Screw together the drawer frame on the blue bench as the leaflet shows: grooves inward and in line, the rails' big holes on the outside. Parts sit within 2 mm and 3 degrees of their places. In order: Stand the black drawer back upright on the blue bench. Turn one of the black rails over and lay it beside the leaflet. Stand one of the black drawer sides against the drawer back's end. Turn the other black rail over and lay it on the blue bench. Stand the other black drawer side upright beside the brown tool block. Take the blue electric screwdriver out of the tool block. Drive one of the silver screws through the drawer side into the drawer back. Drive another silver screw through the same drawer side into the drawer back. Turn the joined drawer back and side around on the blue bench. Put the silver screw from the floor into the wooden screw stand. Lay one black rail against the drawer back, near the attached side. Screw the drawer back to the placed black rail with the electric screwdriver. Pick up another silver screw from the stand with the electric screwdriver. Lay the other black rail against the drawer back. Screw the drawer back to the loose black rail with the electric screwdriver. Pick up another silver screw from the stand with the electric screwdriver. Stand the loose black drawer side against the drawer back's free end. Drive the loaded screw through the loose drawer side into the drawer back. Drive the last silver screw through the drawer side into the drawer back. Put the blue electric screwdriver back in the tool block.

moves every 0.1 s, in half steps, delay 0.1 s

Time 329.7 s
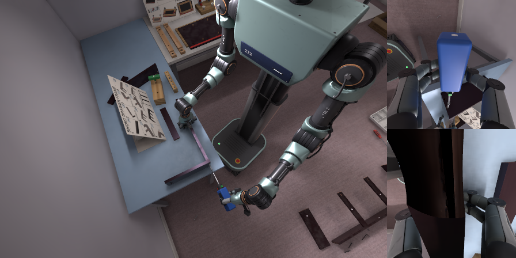C566 R472759374501600501409501459009t500485629i512511630m488511630e529683426 L523745263452588504418457462035t500526645i512474646m488474646e606680317

R510528510
R511534512502500496500
R512538513504500495500
R512538513
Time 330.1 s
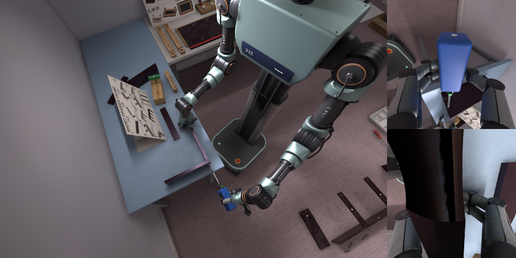C566 R472759374500600500409500459009t500485629i512511630m488511630e529683426 L524745263452587504418456462035t500526645i512474646m488474646e606680317

hold
hold
R510526510502500496500
R506516508
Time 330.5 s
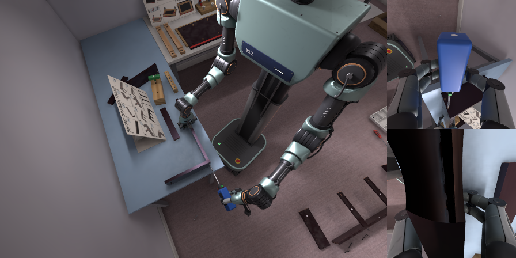C566 R472759374500600500409500459009t500485629i512511630m488511630e529683426 L524745263452587504419456462035t500526645i512474646m488474646e606680317

R504508505500500497500
R502500503
R502500503
R502500503
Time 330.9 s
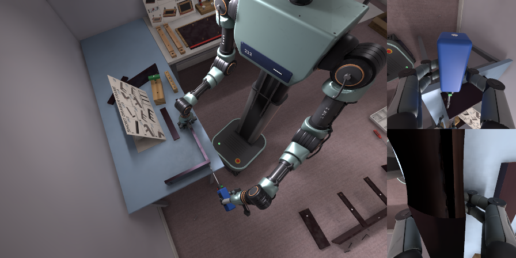C566 R472759374501600500409501459009t500485629i512511630m488511630e529684426 L523745262452588504418457462035t500526645i512474646m488474646e606680317

hold
R504500505
hold
R502502503
R502506503
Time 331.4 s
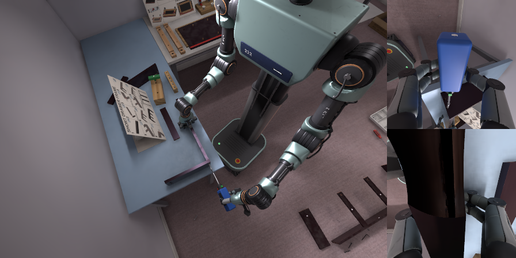C566 R473759374501600501409501459009t500485629i512511630m488511630e529683426 L523745263452588504418457462035t500526645i512474646m488474646e606680317

R504512505
R506520505502500499500
R509528508
R510534510502500496500
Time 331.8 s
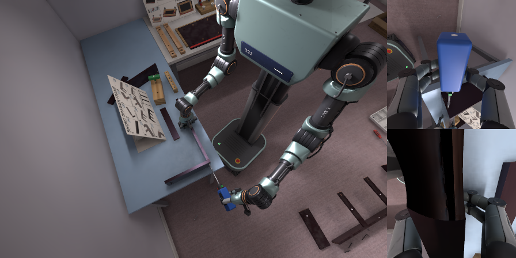C566 R473759374500600501409500459009t500485629i512511630m488511630e529683426 L524745263452587504418456462035t500526645i512474646m488474646e606680317

R511538512
hold
R511538512
hold
hold
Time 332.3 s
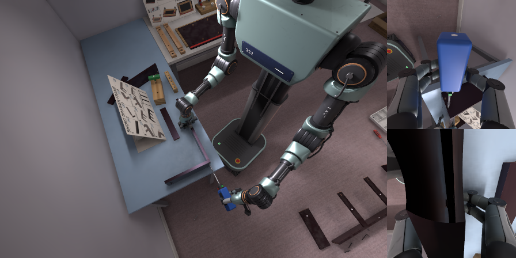C566 R473759374500600500409500459009t500485629i512511630m488511630e529683426 L524745263452587504419456462035t500526645i512474646m488474646e606680317

L495496504
L492498509
L491498514
L489498516
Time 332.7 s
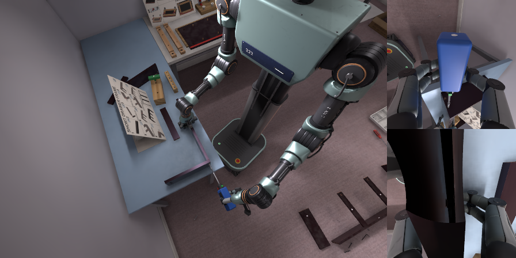C566 R473759374500600500409500459009t500485629i512511630m488511630e529683426 L524745263452587503419456462035t500526645i512474646m488474646e606680317

L489498516
L490498517
R513538511 L490498517
L489498518
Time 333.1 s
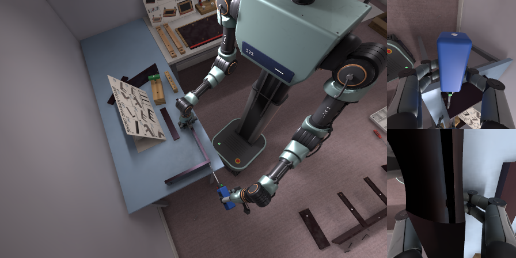C566 R473759374500600500409500459009t500485629i512511630m488511630e529683427 L523745264452588503418456462035t500527645i512475646m488474646e606680319

hold
R513538511504500492500 L489496518
L489496518
L489498518
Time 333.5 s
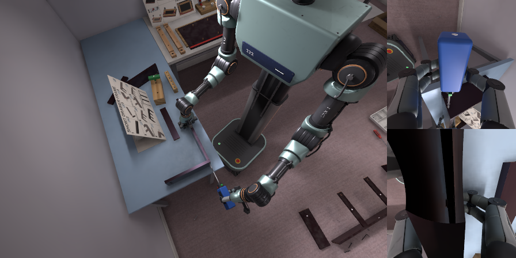C566 R473759374500600500409500459009t500485629i512511630m488511630e529683427 L523745265452588503418457462035t500527645i512475646m488474646e605680319

hold
L489498518t500461480i500532486m500531487
L487498517
hold
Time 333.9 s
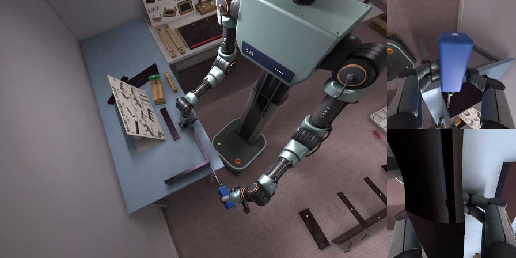C566 R473759374500600500409500459009t500485629i512511630m488511630e529683427 L523745265453588503418457462035t500527645i512475645m488475646e605681319

hold
hold
hold
hold
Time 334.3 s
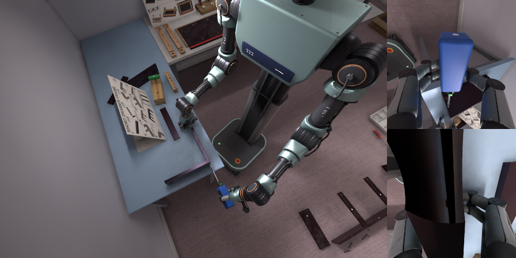C566 R473759374499600500409499459009t500485629i512511630m488511630e529683427 L523745266453588503418457462035t500527645i512475645m488475646e605681320

hold
hold
hold
hold
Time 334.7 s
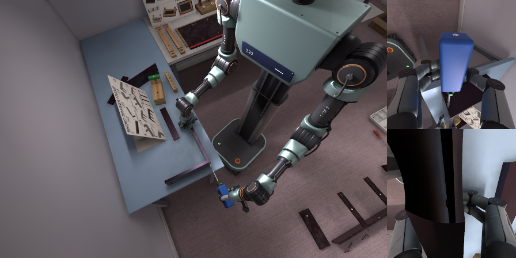C566 R473759374499600500409499459009t500485629i512511630m488511630e529683427 L522745266453588504418458462035t500527645i512475645m488475645e605681320

hold
Lt500460479i500531487m500530488
hold
hold
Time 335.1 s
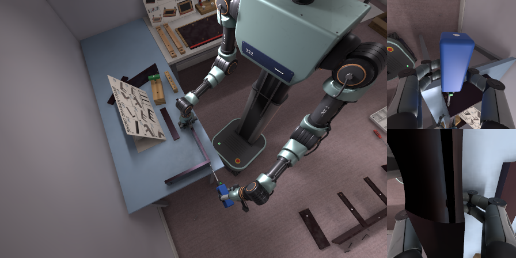C566 R473759374499600500409499459009t500485629i512511630m488511630e530683427 L522745267453588504418458462035t500528645i512476645m488475645e604681320

hold
hold
hold
L496496501499498506500
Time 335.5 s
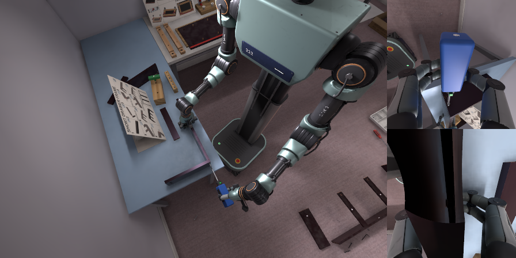C566 R473759374499600500409499459009t500485629i512511630m488511630e530683427 L522745267453588504418458462035t500528645i512476645m488475645e604681320

hold
hold
hold
hold
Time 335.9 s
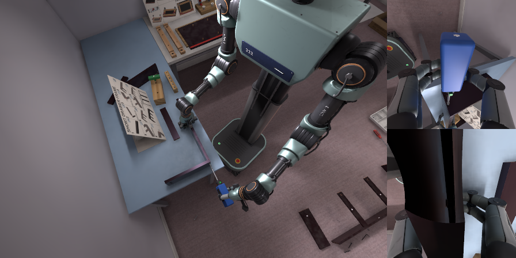C566 R473759374499600500409499459009t500485629i512511630m488511630e530683427 L522745268453588505418458461035t500528645i512476645m488475645e605681320

hold
hold
Li500530488m500529489
hold
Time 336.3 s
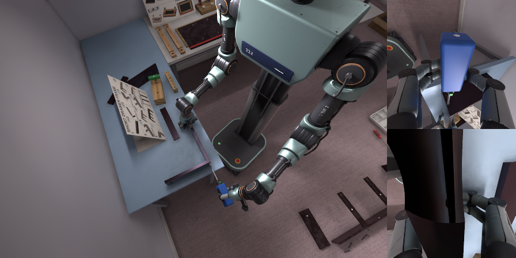C566 R473759374499600500409499459009t500485629i512511630m488511630e530683426 L522745268453588505418458461035t500528645i512476645m488475645e605681320

L496498495
hold
hold
hold
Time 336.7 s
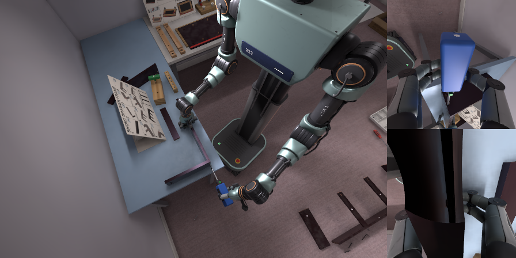C566 R473759374499600500409499459009t500485629i512511630m488511630e530683426 L522745268453588505418458461035t500528645i512476645m488475645e604681320

hold
hold
hold
hold
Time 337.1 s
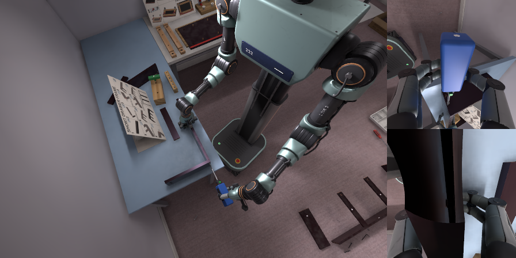C566 R473759374499600500409499459009t500485629i512511630m488511630e530683426 L522745268453588505418458461035t500528645i512476645m488475645e604681320

hold
hold
hold
hold
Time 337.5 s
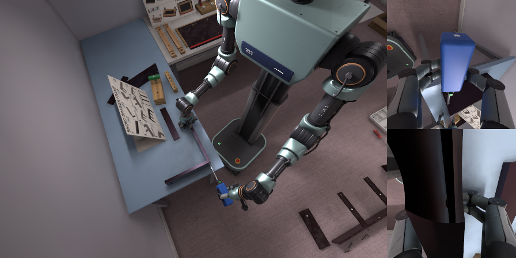C566 R473759374499600500409499459009t500485629i512511630m488511630e530683426 L522745268453588505418458461035t500528645i512476645m488475645e604681320

hold
L498496497t500459478
L497496502
L494496509
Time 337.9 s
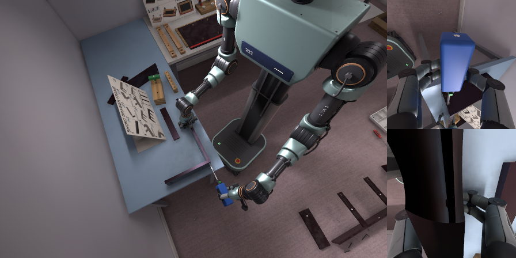C566 R473759374499600500409499459009t500485629i512511630m488511630e530683426 L522745268453588505418458462035t500528645i512476645m488475645e605681320

L493496515
L490496517
L489498518
hold
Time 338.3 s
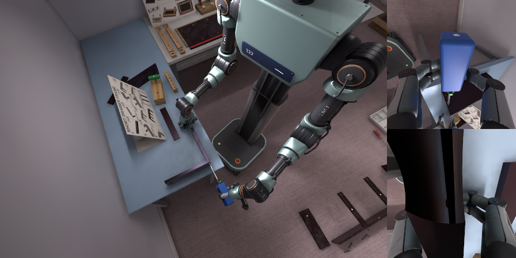C566 R473759374499600500409499459009t500485629i512511630m488511630e529683427 L522744268452588503418457462035t500528645i512476645m488475645e605681322

L487498519
L487498519
Li500530489m500530488
hold
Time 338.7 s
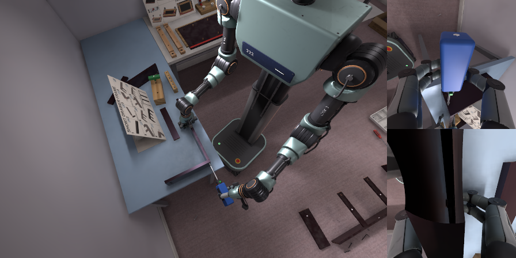C566 R473759374499600500409499459009t500485629i512511630m488511630e529683427 L522744269453588503418457462035t500528645i512476645m488475645e605681322

L488498521
hold
hold
hold
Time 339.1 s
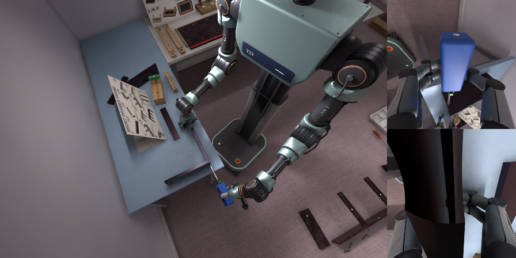C566 R473759374499600500409499459009t500485629i512511630m488511630e529683427 L522744269453588503418458462035t500528645i512476645m488476645e605681322

hold
hold
hold
hold
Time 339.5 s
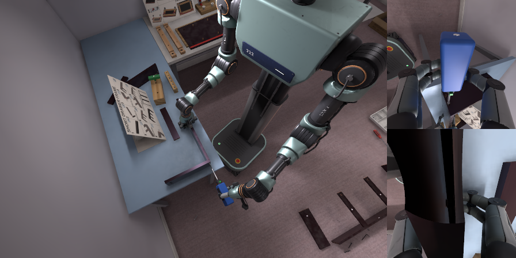C566 R473759374499600500409499459009t500485629i512511630m488511630e529683427 L522744269453588503418458461035t500528645i512476645m488476645e605681322

hold
hold
hold
hold
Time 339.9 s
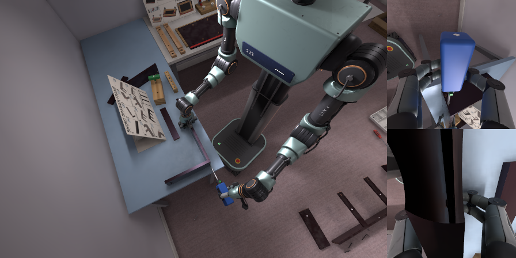C566 R473759374499600500409499459009t500485629i512511630m488511630e529683427 L522744269453588503418458461035t500528645i512476645m488476645e605681322

hold
hold
hold
L487500519
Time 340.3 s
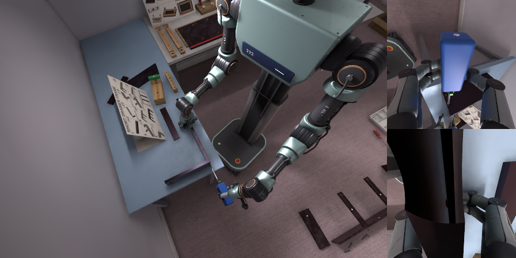C566 R473759374499600500409499459009t500485629i512511630m488511630e529683427 L522744269453588503418458461035t500528645i512476645m488476645e605681323

hold
L487498519
hold
hold
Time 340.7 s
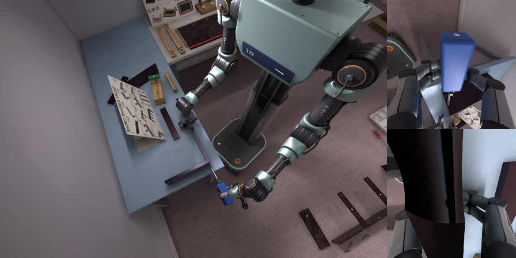C566 R473759374499600500409499459009t500485629i512511630m488511630e529683427 L522744269453588503418458461035t500528645i512476645m488476645e605681323

hold
hold
hold
hold
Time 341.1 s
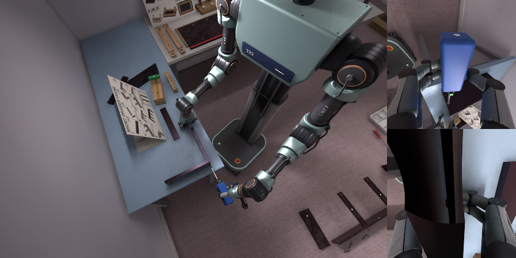C566 R473759374499600500409499459009t500485629i512511630m488511630e529683427 L522744269453588503418458461035t500528646i512476645m488476645e605681323

hold
hold
hold
hold
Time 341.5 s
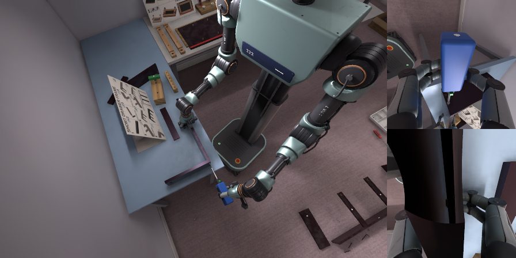C566 R473759374499600500409499459009t500485629i512511630m488511630e530683427 L522744270454588504418458461035t500528646i512476645m488476645e604681323

hold
hold
hold
hold
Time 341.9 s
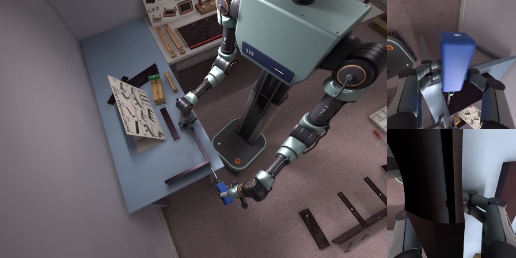C566 R473759374499600500409499459009t500485629i512511630m488511630e530683427 L521744270454588504418458461035t500528646i512476645m488476645e604681323

hold
hold
hold
R512538509506500491500
R512538509506500488500
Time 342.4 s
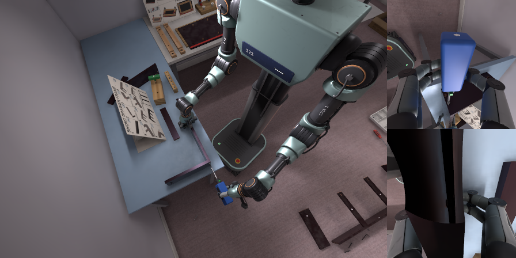C566 R473759374499600500409499459009t500485629i512511630m488511630e529683427 L521744270453588503418458462035t500528646i512476645m488476645e605681323

hold
hold
hold
L489500516
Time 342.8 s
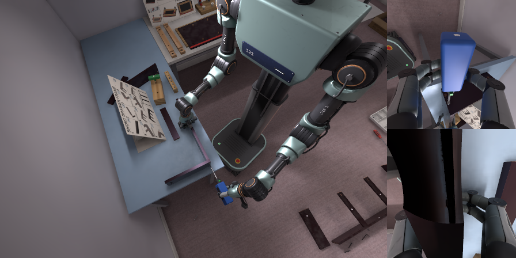C566 R473759375500600500409501459009t500485629i512511630m488511630e529683427 L521744270453588503418458461035t500528646i512476645m488476645e605681323

L487500517
hold
L486500518
hold
hold
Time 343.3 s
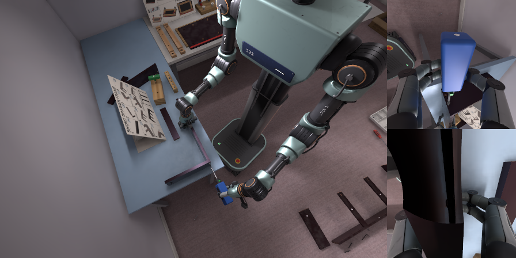C566 R473759375500600500409500459009t500485629i512511630m488511630e529683427 L521745270453588503418458461035t500528646i512476645m488476645e604681323

L487498519
hold
hold
hold
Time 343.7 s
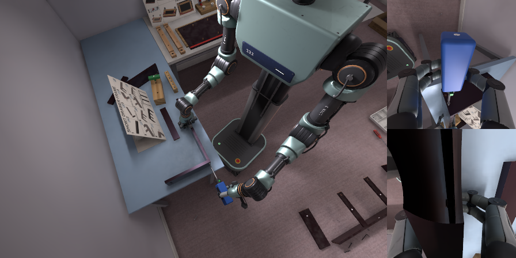C566 R473759375500600500409500459009t500485629i512511630m488511630e529683427 L521745270454589503418458461035t500528646i512476645m488476645e604681323

hold
hold
L487500519
hold
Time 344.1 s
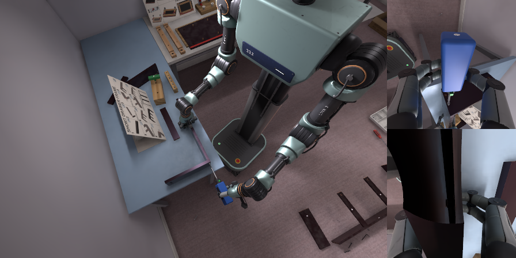C566 R473759375500600500409500459009t500485629i512511630m488511630e529683427 L521745270454589503418458461035t500528646i512476645m488476645e604681323

hold
L487498519
hold
L485498521
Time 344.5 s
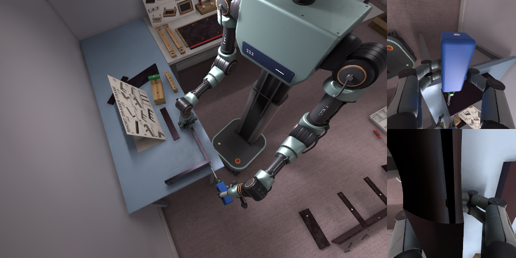C566 R473759375500600500409500459009t500485629i512511630m488511630e529683427 L521745270454589503418458461035t500528646i512476645m488476645e604681323

hold
L487498519
hold
hold
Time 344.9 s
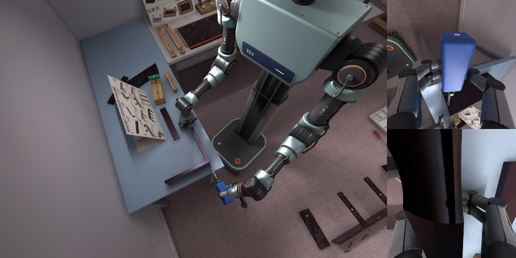C566 R473759375500600500409500459009t500485629i512511630m488511630e529683427 L521745270454589503418458461035t500528646i512476644m488476645e604682323

hold
hold
hold
hold
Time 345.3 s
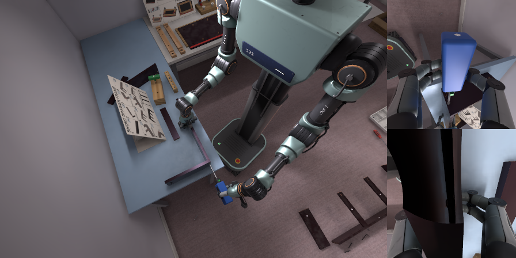C566 R473759375500600500409500459009t500485629i512511630m488511630e529683427 L521745270454589503418459461035t500529646i512476644m488476644e604682323

hold
hold
Li500528490m500528490
hold
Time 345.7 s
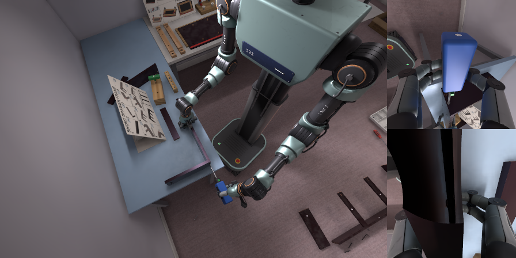C566 R473759375500600500409500459009t500485629i512511630m488511630e529683427 L521745271454589504418459461035t500529646i512477644m488477644e604682324

hold
hold
hold
hold
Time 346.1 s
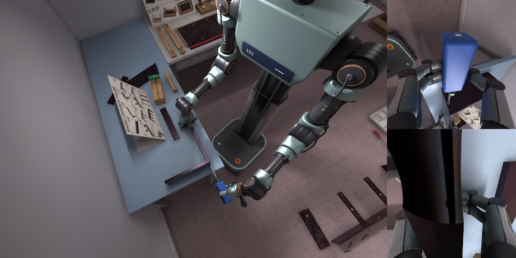C566 R473759375500600500409500459009t500485629i512511630m488511630e529683427 L521745271454589504418459461035t500529646i512477644m488477644e604682324

hold
Lt500456476i500527491
L489498508499500508500
hold
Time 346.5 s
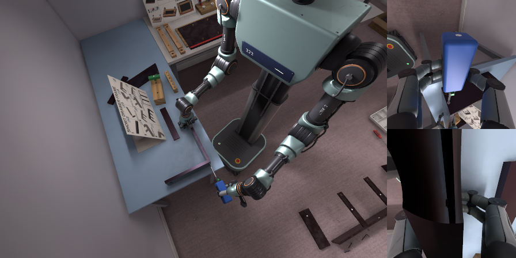C566 R473759375500600500409500459009t500485629i512511630m488511630e529683427 L521745272454589504417459461035t500530646i512477643m488477644e603682324

L490498507
hold
hold
hold
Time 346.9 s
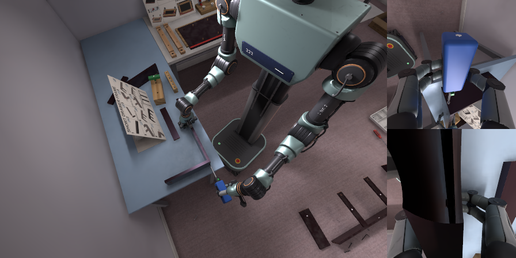C566 R473759375500600500409500459009t500485629i512511630m488511630e529683427 L521745272454589505417460461035t500530646i512477643m488477644e603682324

L491498504i500525493m500525493
hold
L489498508
L487498512
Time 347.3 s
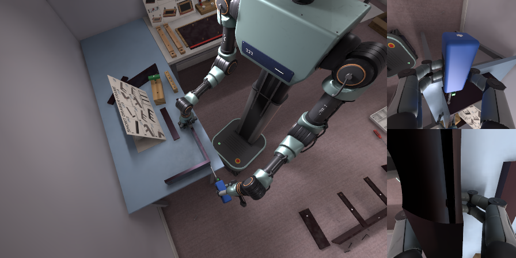C566 R473759375500600500409500459009t500485629i512511630m488511630e529683427 L521745272455589505417461460036t500531647i512478643m488478643e603681324

L486498515
hold
L486498515499502513500
L486498518
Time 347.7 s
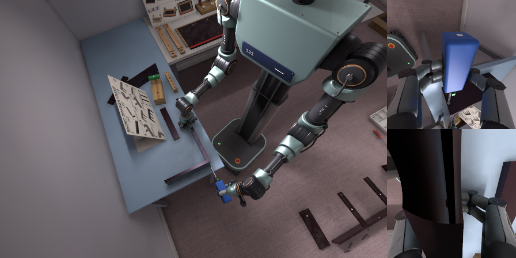C566 R473759375500600500409500459009t500485629i512511630m488511630e529683427 L521745272456589505417461460036t500531647i512478643m488478643e603682324

hold
L484498519497500512500
Li500526492m500527491
hold
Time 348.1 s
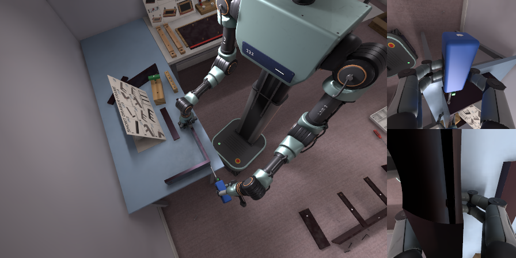C566 R473759375500600500409500459009t500485629i512511630m488511630e529683427 L521745272455589505417461460036t500531647i512478643m488478643e603682324

hold
hold
hold
hold
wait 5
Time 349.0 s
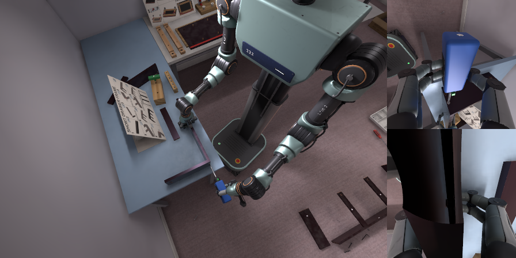C566 R473759375500600500409500459009t500485629i512511630m488511630e529683427 L520745272455589505417461460036t500531647i512478643m488478643e603682324

L485498521
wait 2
L486498518
L484498519
hold
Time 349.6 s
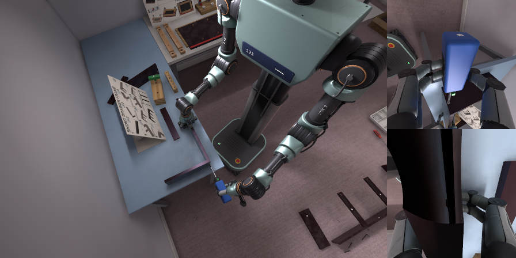C566 R473759375500600500409500459009t500485629i512511630m488511630e529683427 L521745272455589505417461460036t500531647i512478643m488478643e603682324

hold
hold
hold
hold
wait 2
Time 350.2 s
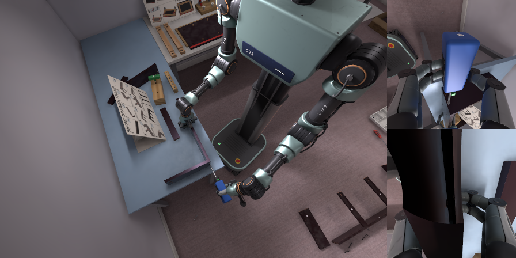C566 R473759375500600500409500459009t500485629i512511630m488511630e529683427 L520745272455589505417461460036t500531647i512478643m488478643e603682324

hold
L486498518
hold
hold
L484498519
hold
hold
L486498518
hold
hold
L484498519
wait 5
R513538508 L486498518
hold
hold
hold
hold
L484498519
L484498519498502511500
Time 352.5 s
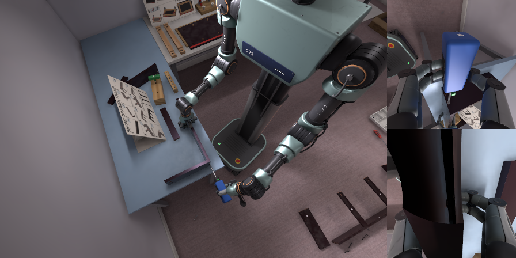C566 R473759375500600500409500459009t500485629i512511630m488511630e529683427 L520745272455589505417461460036t500531647i512478643m488478643e603682324

hold
hold
hold
hold
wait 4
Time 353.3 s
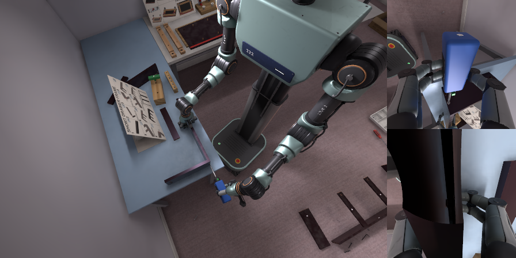C566 R473759375500600500409500459009t500485629i512511630m488511630e529683427 L520745272456589505417461461036t500531647i512478643m488478643e602682324

hold
hold
hold
hold
